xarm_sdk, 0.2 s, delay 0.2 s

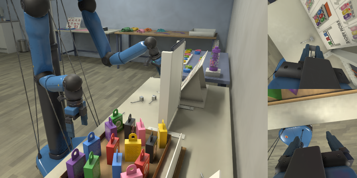R 317 -335 784, 0 0 -100, 0 -100 0, 94. L 580 244 899, 30 31 -90, 73 -68 1, 23. Base. Camera 818 -992 1301, -31 87 -38, 94 33 0
right.set_servo_cartesian([316.8, -334.5, 783.6, 180.0, 0.0, 0.0])
right.set_gripper_position(850)
left.set_servo_cartesian([579.5, 243.9, 898.8, 179.2, -25.6, 47.2])
left.set_gripper_position(211)
base.move(0.0, 0.0, 0.0)

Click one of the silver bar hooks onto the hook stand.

right.set_servo_cartesian([316.8, -334.4, 783.6, 180.0, 0.0, 0.0])
left.set_servo_cartesian([599.8, 154.5, 931.0, 178.4, -29.4, 20.6])
left.set_gripper_position(93)
